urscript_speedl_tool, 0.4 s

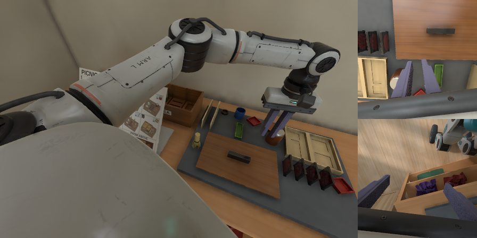R 366 229 -229, 0 100 0, -66 0 76, 128. L 319 389 336, 0 100 -1, -97 0 24, 21. Base. Head 49 44. Camera 531, 0 69 72, 100 0 0

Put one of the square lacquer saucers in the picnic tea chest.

speedl(in_tool([0.001, 0.000, 0.000, 0.00, 0.00, 0.00]), a=5) # right
rq_move(0) # right
speedl(in_tool([0.001, -0.004, -0.002, 0.00, 0.00, 0.00]), a=5) # left
rq_move(213) # left
set_base([0.000, 0.000, -0.295])
set_head([0.00, 0.00])
